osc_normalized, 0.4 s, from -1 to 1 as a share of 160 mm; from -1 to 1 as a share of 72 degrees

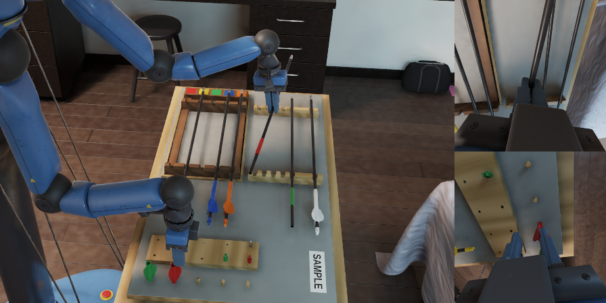R 438 -250 106, -1 9 -100, -3 -100 -9, 32. L 646 323 174, 15 -2 -99, 98 -16 15, 8. Base. Camera 626 -1285 1229, -6 79 -61, 100 9 1

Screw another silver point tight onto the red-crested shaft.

[-0.045, -0.071, -0.015, -0.063, -0.005, 0.026, 0.32, 0.003, 0.000, 0.001, 0.000, 0.000, 0.003, 1.00, 0.000, 0.000, 0.000]
